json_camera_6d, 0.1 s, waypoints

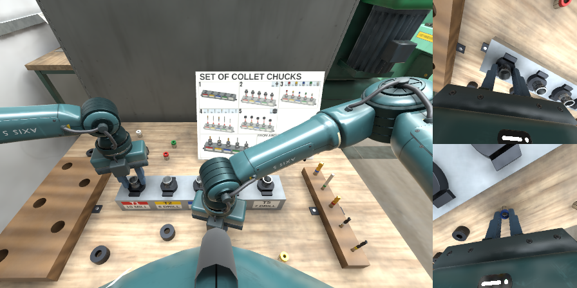R 7 212 463, 1 72 69, 97 16 -18, 17. L -223 101 495, 0 73 68, 97 -18 19, 33. Base. Head 0 44. Camera 506, 0 -72 -69
{"right": {"position": [0.007, 0.212, 0.463], "rotation": [0.245, -0.672, 0.699, 0.970, 0.164, -0.182], "gripper": 0.017}, "left": {"position": [-0.223, 0.101, 0.495], "rotation": [-0.261, -0.658, 0.707, 0.965, -0.177, 0.192], "gripper": 0.033}, "base": [0.000, 0.000, 0.000], "head": [0.000, 0.767]}

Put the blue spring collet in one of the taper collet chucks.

{"right": {"position": [0.007, 0.211, 0.463], "rotation": [0.245, -0.673, 0.698, 0.969, 0.166, -0.181], "gripper": 0.009}, "left": {"position": [-0.223, 0.101, 0.495], "rotation": [-0.262, -0.662, 0.702, 0.965, -0.180, 0.190], "gripper": 0.037}, "base": [0.001, 0.000, 0.000], "head": [0.002, 0.758]}
